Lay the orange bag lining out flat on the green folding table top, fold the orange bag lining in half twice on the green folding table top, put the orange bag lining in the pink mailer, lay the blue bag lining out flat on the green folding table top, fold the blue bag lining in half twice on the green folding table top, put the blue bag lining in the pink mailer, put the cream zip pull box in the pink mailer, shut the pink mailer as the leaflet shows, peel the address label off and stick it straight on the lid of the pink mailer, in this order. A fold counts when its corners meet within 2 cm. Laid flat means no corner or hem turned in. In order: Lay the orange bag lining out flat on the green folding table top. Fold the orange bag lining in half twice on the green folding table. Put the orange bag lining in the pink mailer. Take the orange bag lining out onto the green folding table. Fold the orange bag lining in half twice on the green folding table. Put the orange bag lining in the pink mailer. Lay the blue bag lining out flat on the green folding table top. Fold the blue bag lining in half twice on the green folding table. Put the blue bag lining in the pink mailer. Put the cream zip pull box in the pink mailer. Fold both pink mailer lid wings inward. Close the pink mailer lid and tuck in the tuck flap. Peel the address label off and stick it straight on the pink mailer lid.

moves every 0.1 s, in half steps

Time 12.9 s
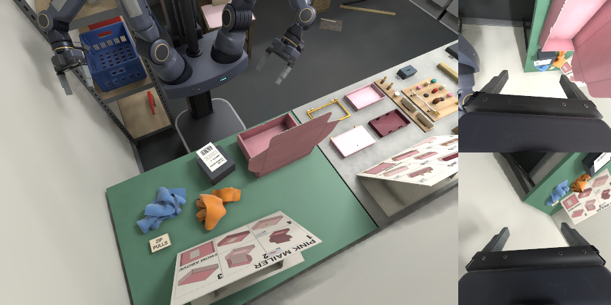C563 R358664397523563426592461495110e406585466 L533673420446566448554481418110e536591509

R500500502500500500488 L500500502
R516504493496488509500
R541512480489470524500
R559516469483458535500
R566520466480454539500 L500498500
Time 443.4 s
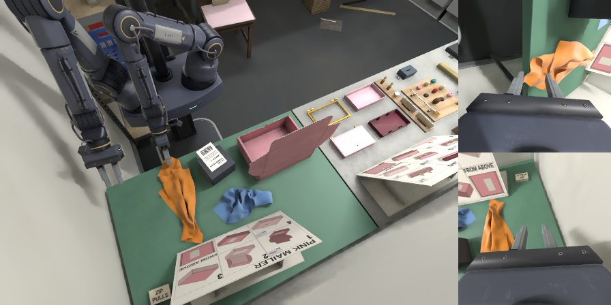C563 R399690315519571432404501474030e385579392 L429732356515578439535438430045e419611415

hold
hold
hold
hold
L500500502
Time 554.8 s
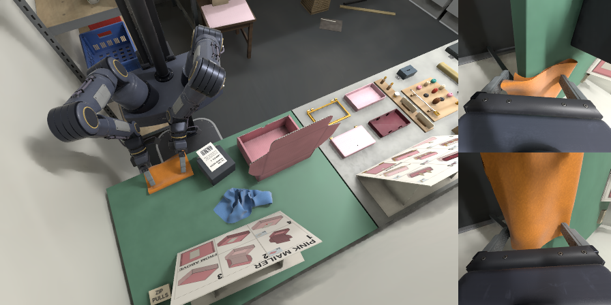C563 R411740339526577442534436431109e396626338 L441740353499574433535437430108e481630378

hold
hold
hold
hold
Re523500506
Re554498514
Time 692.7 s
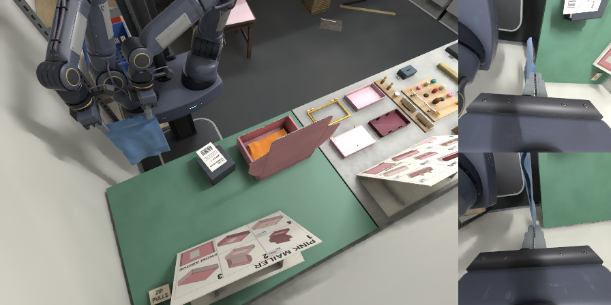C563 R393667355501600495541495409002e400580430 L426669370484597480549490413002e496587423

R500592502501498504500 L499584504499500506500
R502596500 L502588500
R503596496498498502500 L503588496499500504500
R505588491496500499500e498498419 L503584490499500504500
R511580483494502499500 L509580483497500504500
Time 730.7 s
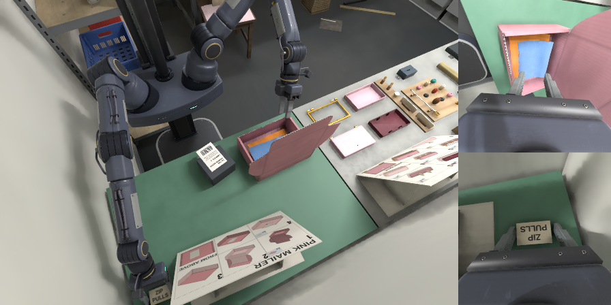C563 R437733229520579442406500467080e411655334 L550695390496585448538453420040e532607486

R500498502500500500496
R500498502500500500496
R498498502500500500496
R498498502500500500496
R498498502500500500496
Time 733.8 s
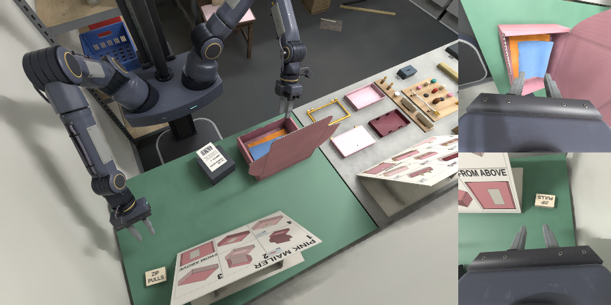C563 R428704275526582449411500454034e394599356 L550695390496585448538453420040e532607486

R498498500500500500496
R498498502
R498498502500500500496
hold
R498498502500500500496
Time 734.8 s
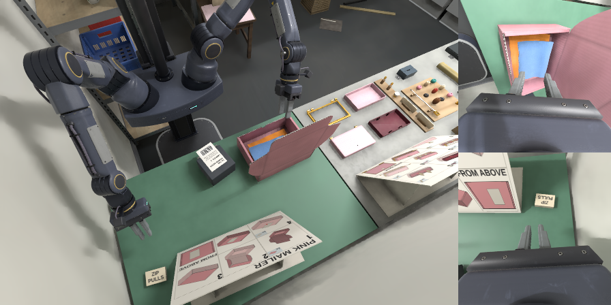C563 R428704275526582450411500454014e395599356 L550695390496585448538453420040e532607486

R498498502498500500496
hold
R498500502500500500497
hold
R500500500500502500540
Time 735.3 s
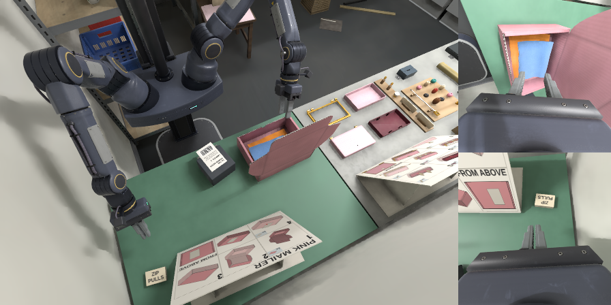C563 R428704275526582449411500455004e395599356 L550695390496585448538453420040e532607486

R500508486500504500540
R501518470500506500540
R500526458502508500540
R503528454502510500540
R503530454500510500540
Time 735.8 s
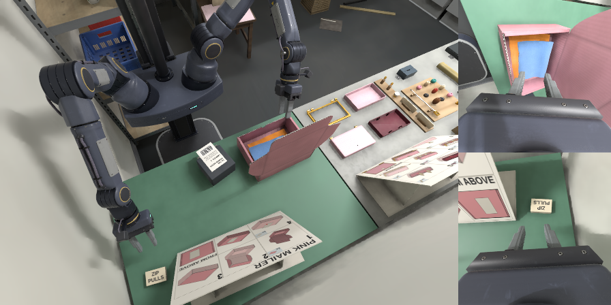C563 R429710266522583449408500461047e400606351 L550695390496585448538453420040e532607486

R503530454500510500540
R501528454500510500540
R503528452502510500527
R501528454502510500500
R503528454500510502500
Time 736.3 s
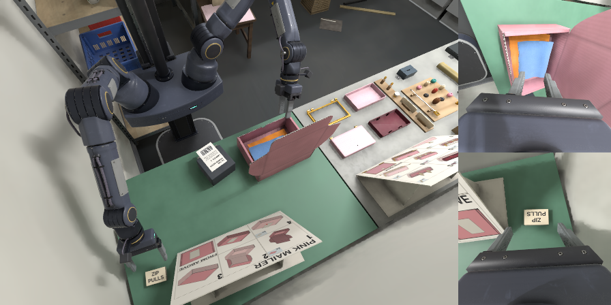C563 R430718253517584448405500469096e408619345 L550695390496585448538453420040e532607486

R502530462500508502500
R502532472500506500500
R499534480
R500536486
R501536490
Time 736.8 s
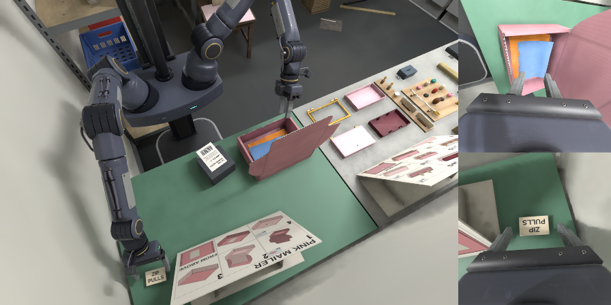C563 R431727247514584448404499473096e412630340 L550695390496585448538453420040e532607486

R501534492
R501522496
R500508500
hold
R498498502500500500495
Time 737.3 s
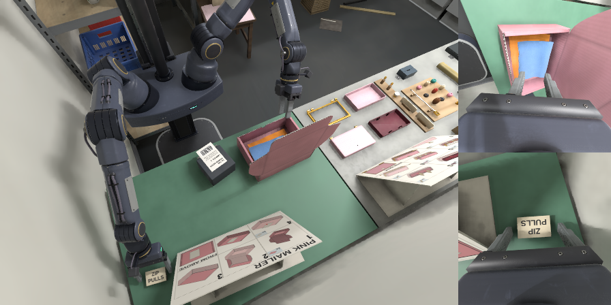C563 R431731246514584448404499473096e412635338 L550695390496585448538453420040e532607486

hold
hold
R498498502500500500495
hold
R498498502500500500495
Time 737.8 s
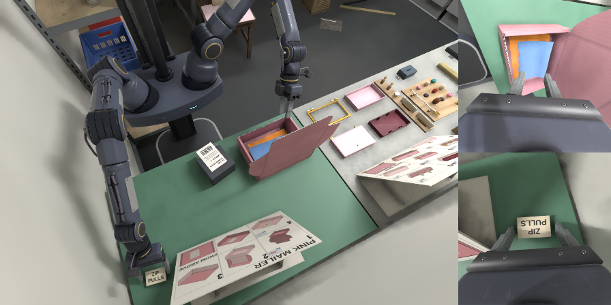C563 R431731246514584448404499473081e412635339 L550695390496585448538453420040e532607486

hold
R498498502500500500495
hold
R498498500498500500495
hold
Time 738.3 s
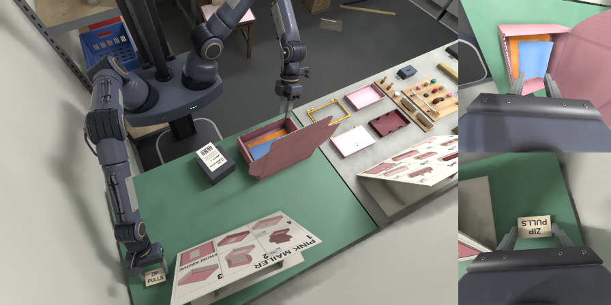C563 R431731246514584447404499473071e412635339 L550695390496585448538453420040e532607486

R500500502500500500495
hold
hold
R498498502
R497482510500500500495
R493460517
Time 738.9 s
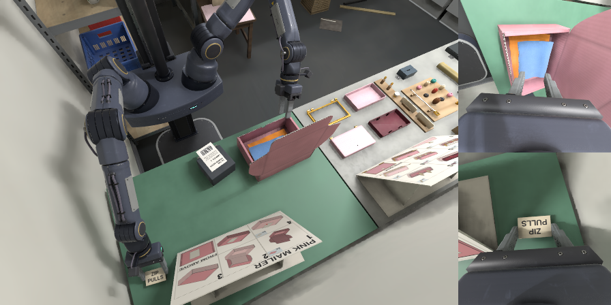C563 R431730246514584448404499473069e413634339 L550695390496585448538453420040e532607486

R492440527500498500504
R490436537
R492438555502494500500
R491444573502488500500
R491448586504484501500
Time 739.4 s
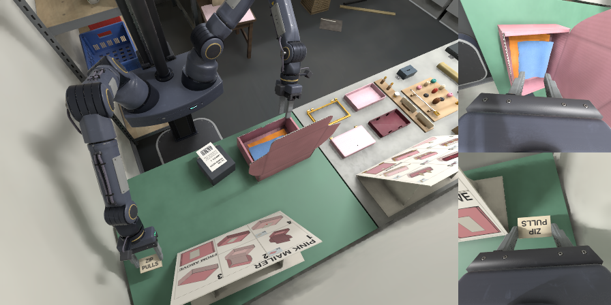C563 R429715258517584448405499468069e408615347 L551695390496585448538453420040e532607486

R491454590504482501500
R500456595504482501500
R510462595504484501500
R526468593504488501500
R537474593504488501500
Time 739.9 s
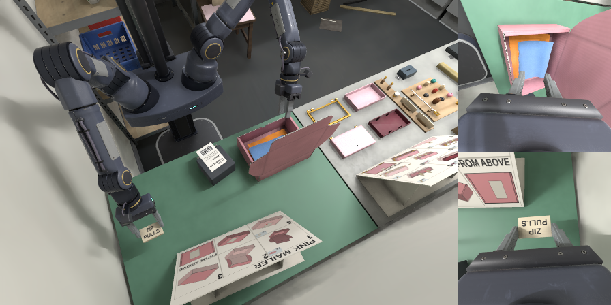C563 R431705282523586454411500455069e400597360 L550695390496585448538453420040e532607486

R548482586502490500500
R558486586502492500500
R564490583502494500500
R565490581502494500500
R565492579502494500500e557488563
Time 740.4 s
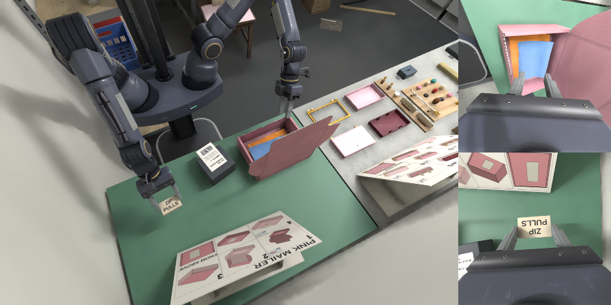C563 R446701304526586457414500448069e408590374 L551695390496585448538453420040e532607486

R563492576502496500500e557492565
R565492577502494500500
R565490581
R565490581500494500500
R563492578500494500500
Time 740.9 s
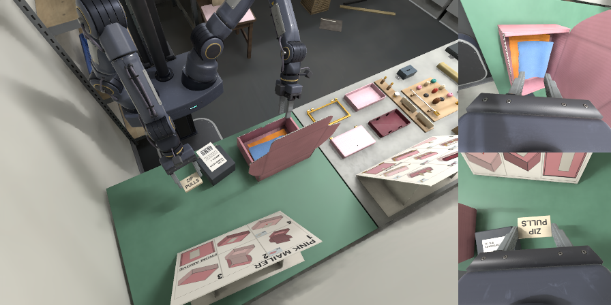C563 R463699324527587459417500445069e421589392 L551695390496585448538453420040e532607486

R558492569502494500500
R548492558502496500500
R531494539
R510498516500498500500
hold
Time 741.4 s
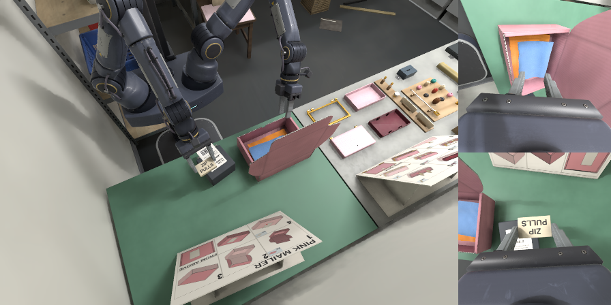C563 R474698336528587461419500442069e427590404 L551695390496585448538453420040e532607486

hold
hold
B500505500
R498498502 B498514500
B497527501
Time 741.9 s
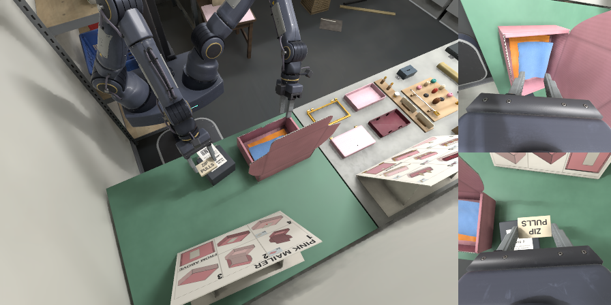C563 R475698337529588461419500442069e429590405 L552695391497585448538453420040e534607487

B496538501
B495548501
B494556501
B493563501
B493568501
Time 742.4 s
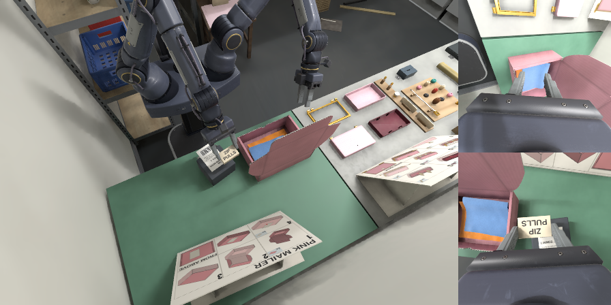C563 R498698351529588461419500441069e451590418 L574695405497585448538453421040e555607501

B492568501
B493567501
B493564501
B494559501
B494550501
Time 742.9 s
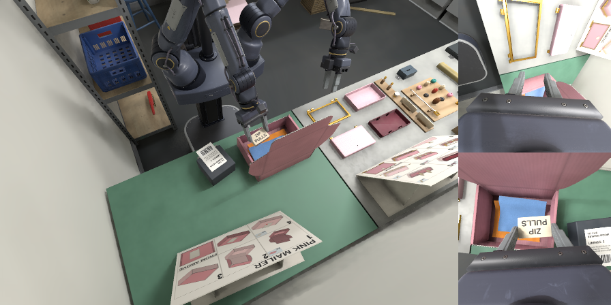C563 R527698369528588461419500441069e479590436 L604695423497585448538453421040e584607519

B496540501
B497528501
B498517500
hold
hold
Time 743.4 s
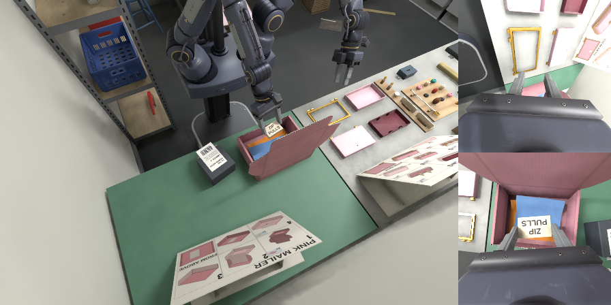C563 R538698376529588461419500441069e490589443 L614695431497585448538453421040e595607526

hold
hold
hold
hold
hold
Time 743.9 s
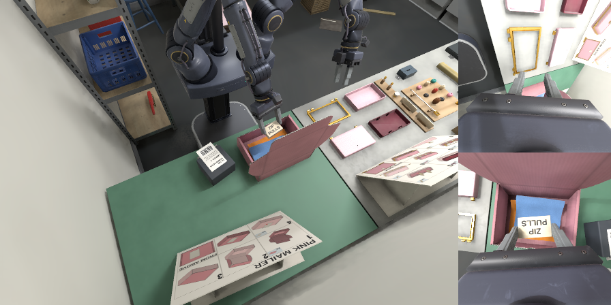C563 R538698376529588461419500441069e491590443 L614695431497585448539453421040e595608526

R499522494498504500500 L503498466493504479500
R502548486498510498500 L507496432484510459500
R503566480496512497500 L505492420479516454500
R501564480496512497500 L503488430480518458500
R501564484496510497500 L502484438482522461500
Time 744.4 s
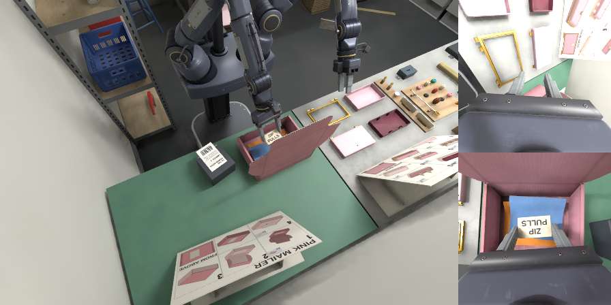C563 R539710373526586457415500447069e499597438 L616695416515576437515436425040e594601513

R502554486498508498500 L499480445485526465500
R502546488 L498480451485526467500
R504542488498502500500 L497480453483528467500e478478434
R502544488 L498474447482536461500e499498455
R503544492 L498474449482540459500e518514477
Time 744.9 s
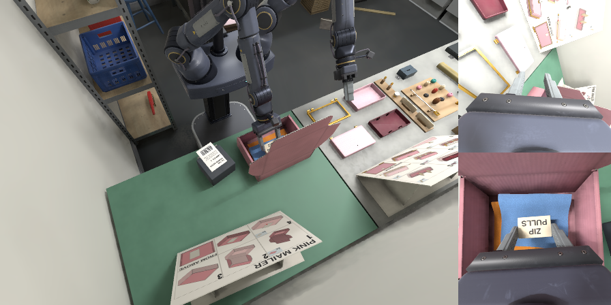C563 R540723369525586455413500451069e506606430 L616690402518561423475427437040e589595496

R501536496 L494470448482544459500
R498526500500500500521 L491470454482546459500
L489468458482548459500
R498502502 L488468462482548461500
L486470463482548461500
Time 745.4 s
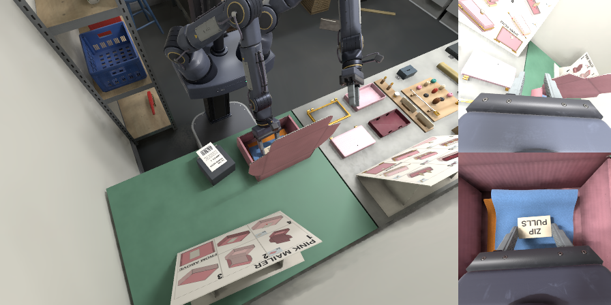C563 R541729369525586455413499451076e508609427 L615683390502543410429437468040e595600493

L485470465484548459500
L483468469484546459500
L482468471486546459500
L480470473486546459500
R497490504 L478470474489546458500
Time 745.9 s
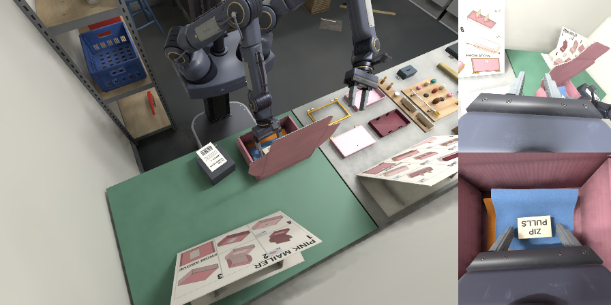C563 R541729368525586455413500451090e508609427 L611675382477535409406467511040e598604489

R494466509 L477472476489546456500
R489440517 L476472476491546456500
R486416522 L473474477497544457500
R482404521500494498495 L471476477501544454500
R476400512500482498500 L469478477507544455500
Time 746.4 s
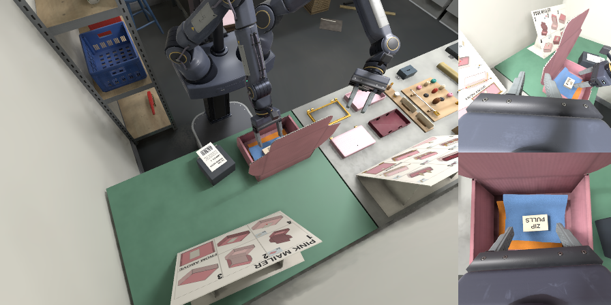C563 R539713373526586455414500449090e500598437 L606669375457544421414506550040e597604481

R468408495501468496500 L468484475515542456500
R465422476499454496495 L465490476523540457500
R462428461497442495500 L465494478531538458500
R461428453497438495495 L465498480539534462500
R462424445494438497500 L466500482546530465500
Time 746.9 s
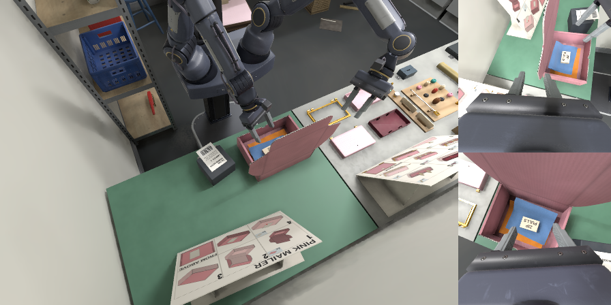C563 R530693366545584469442502419076e464585419 L598667369455575451442517580040e589603465

R464422444492442501495e388508452 L468502487551524470500
R465420442489444502500e420510469 L473502492546518477500
R467422440491446505495 L484502497526510488500
R468426434492448509500
R472436433494448513495
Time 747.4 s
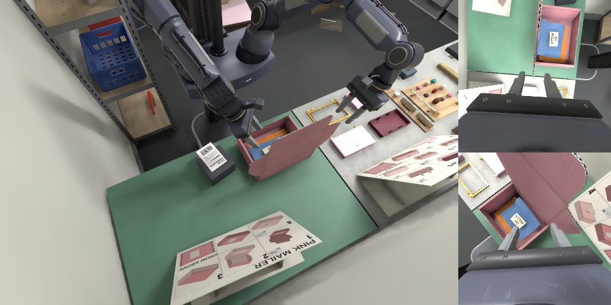C563 R521673350553584488488493401066e444588410 L593667367464592482456500590040e581607449

R475446429495448515500
R474462423499446518495
R476484425505446519500
R478506432510448516495
R484520451511460510500
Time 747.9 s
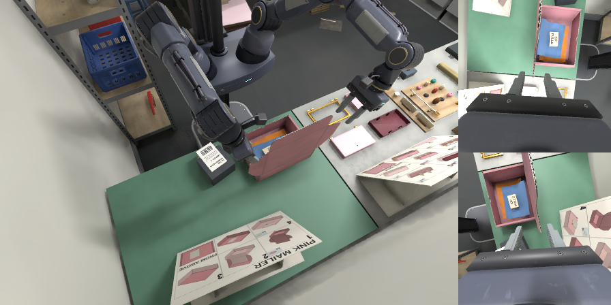C563 R515665331540591512536496407051e453602392 L593667367464591482456500590040e581607449

R492516476507478505495
hold
R501498506500500500494
R499498504
hold
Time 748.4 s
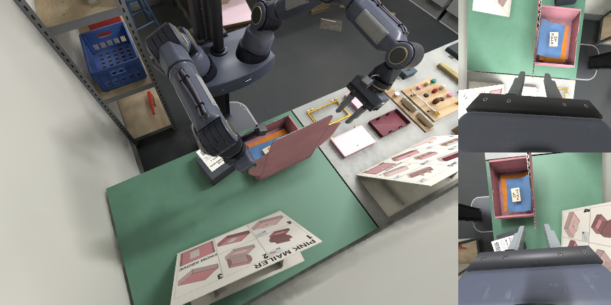C563 R514667328537591518545500411040e456609387 L593667367464591482456500590040e581607449

hold
R502500502 L500502502
R501500504 L502502502
hold
hold
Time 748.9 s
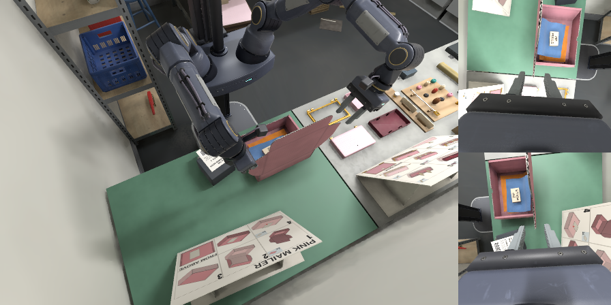C563 R514668328537591518544500410040e456609387 L593668367464591482456500590040e582608449

hold
R507514507 L494514499
R515532510 L489532494
R520544511 L485544492
R520546511 L483546491
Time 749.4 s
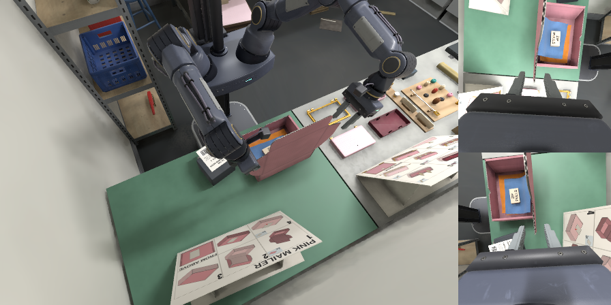C563 R517674329537591519544500410040e457609386 L591675365464591482456500590040e582609448

R518544513498502500500 L481544493
R515538510 L483538495
R509522508 L488522498
hold
R500498502500500500500
R498498502500500500496 L500498502500502500496
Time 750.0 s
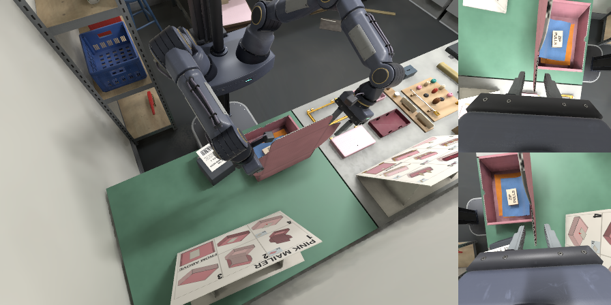C563 R520681331537591518544500410040e458610386 L588681364464591482456500590040e582610446

hold
L500500502500500500500
hold
R498498502500500500496 L499498504500500500496
hold
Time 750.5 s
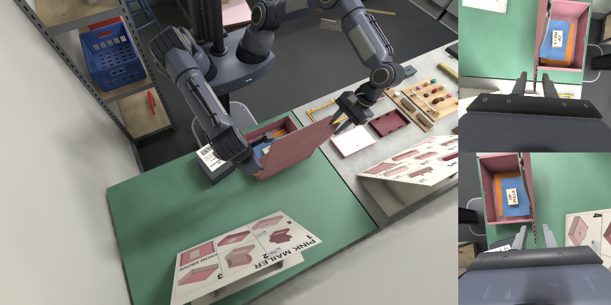C563 R520681331537591518544500410032e458610386 L588682364464591482456500590032e582611446

R500498502500500500496 L500498502500500500496
L498498502
R499498504500500500496 L498498502500500500496
hold
R498498502500500500496 L500498502500500500496
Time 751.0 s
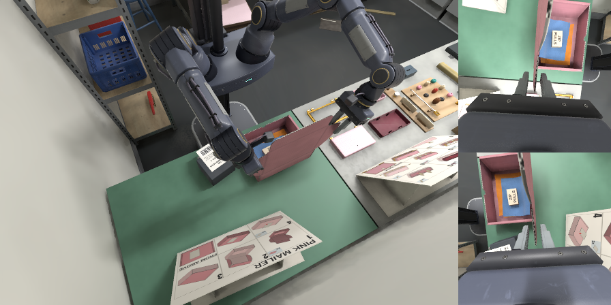C563 R520681331537591518544500410024e458610386 L588681364463591482456500590024e582611446

hold
R500498502500500500496 L499500504500500500496
hold
R500498502500500500496 L498498502500500500496
hold
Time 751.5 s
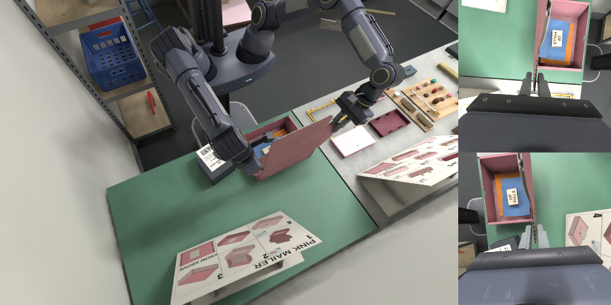C563 R520681331537591518544500410012e458610386 L588682364463591482456500590012e582611446

R498500502500500500497 L498498502500500500497
hold
R499500504498500500497 L499498504498500500497
hold
L500498502500500500497
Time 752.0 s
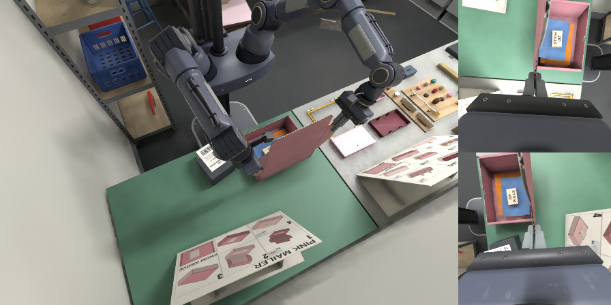C563 R520681331537591517544500410003e458610386 L588682364464591482456500590003e582610446

R500498502
hold
L498498502500500500505
hold
hold
hold
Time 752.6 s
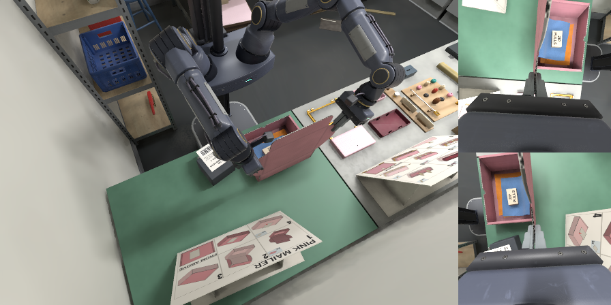C563 R520681331537591518544500410003e458610386 L588682364463591482456500590002e582611446

hold
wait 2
R496498512496516497500 L494500511496482499500
R493500521495534495500 L489500518492464497500
R491500531493544493500 L484502526488454496500
R491502529491546492500 L482502525488454498500
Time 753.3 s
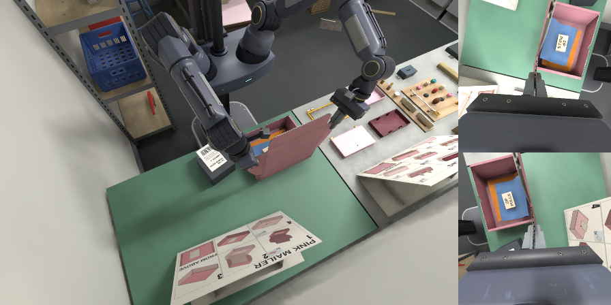C563 R519681334542591507525495403003e453602392 L587682367470591471439505579002e580602454

R493502529491548492500 L482504523490452500500
R493504529493548491500 L480504523490454500500e468458537
R495504530493548491500 L480504521488454500500
R497504530494548489500 L478506521488452502500
R500504528494546489500 L479506519488454502500
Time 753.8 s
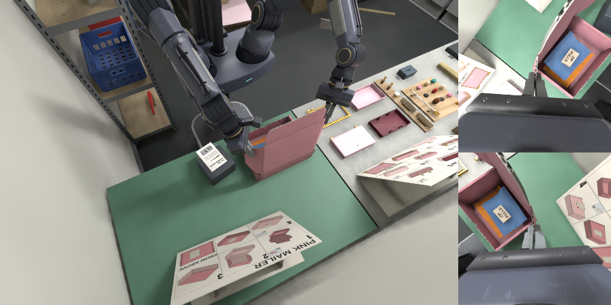C563 R517683341547586480482487402003e448591405 L582683372487586451412513545002e572591466

R500504526496546489500 L479506517487454504500
R502506527496548487500 L479506517487452504500
R502506527496548487500 L479506515487454504500
R504506525498546488500 L478508511487456506500
R504506525498546486500 L478508511487454508500
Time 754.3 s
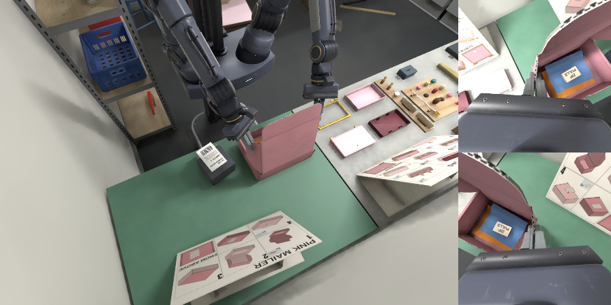C563 R517684347543580457442488419003e454585417 L577684376507580440401512504002e560585468

R504508523498546486500 L478508509487454508500
R506508523497546483500 L478508509485454508500
R506510523495544481500 L478512511483456507500
R502514525491540480500 L478516513479460505500
R495524532479530476500e548512514 L478526523470470497500
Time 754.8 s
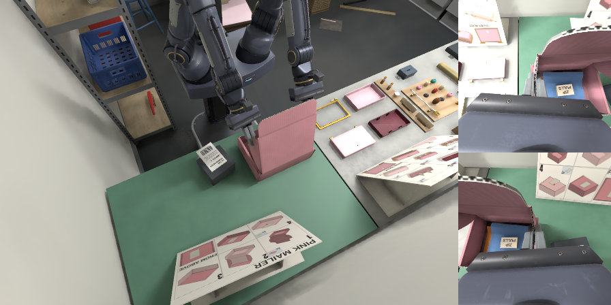C563 R518687352535570438414497448003e473584430 L572687379528570435407503464002e539583463

R488534537470520475500e540522480 L479534531463480490500
R486536534467510479500e547534461 L483538532462490486500
R487536530467506480500e570550456 L485538530464494486500e499550415
R487536528468502483500e586564459 L488536526468498485500
R488532526472500485500e589574466 L488534524472500485500
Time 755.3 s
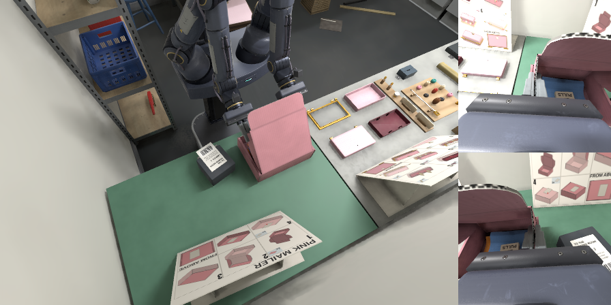C563 R515696361539542418410501457003e488594423 L567696386540542419411499455002e537594445

R491520517483500491500 L494522515483500491500
hold
hold
R500498502500500500500 L500500500
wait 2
R500498502500500500518
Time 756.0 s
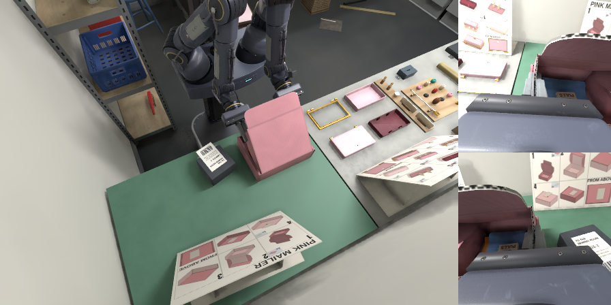C563 R514698363541534415410501457003e496601420 L567698388541534416410499456002e534600438

hold
hold
hold
hold
hold
R497498506
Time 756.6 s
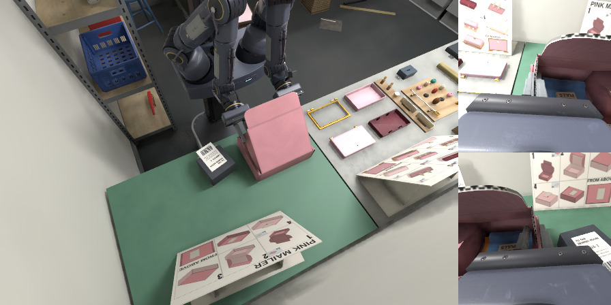C563 R514698363541534415410501457021e496601420 L567698388541534416410499456002e534600438

R488490524
R478480547
R479466570502492502500 L500500502
R485454581505482507496
R505446580510468514500
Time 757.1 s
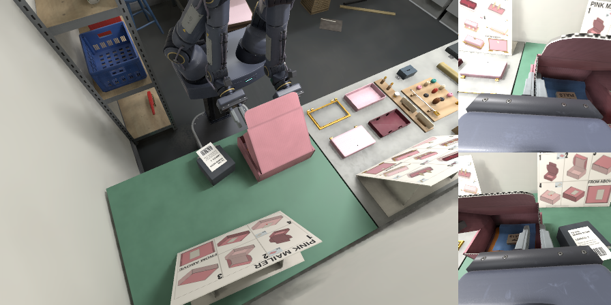C563 R510691377546538420414499450019e489593428 L567698388542534416410499456002e534600438

R523442574513456518500
R538438569515446523496
R541440561514442525500
R546440554514442527497
R545440546512442526500
